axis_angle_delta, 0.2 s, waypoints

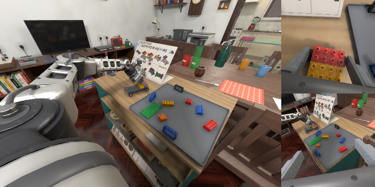R 340 -135 381, 51 77 -38, 85 -53 4, 110. L 569 515 51, 62 -18 -77, -28 -96 0, 77. Base. Head 46 36. Camera 101 63 429, 56 58 -59, 72 -70 0

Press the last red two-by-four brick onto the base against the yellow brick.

right position: 0.0 0.0 0.0
left position: 0.0 0.0 0.6
base: 0.0 0.0 0.0
